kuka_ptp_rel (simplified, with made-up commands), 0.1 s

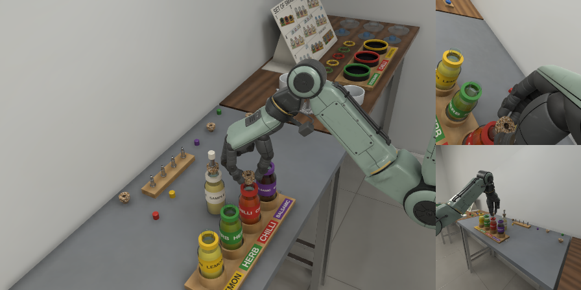R joints -7 -6 137 19 -98 -24, 436 130 184, 0 1 -100, 77 64 0, 21, tips 19 33 148, 31 73 150, 8 74 150, -13 52 68. Torso joints 763. Base. Camera -27 702 810, 56 -58 -59, -75 -66 -6

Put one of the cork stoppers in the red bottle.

PTP_REL {A1 -0.01, A2 -0.32, A3 -0.34, A4 -0.03, A5 0.62, A6 -0.20}
GRIP(6.4)
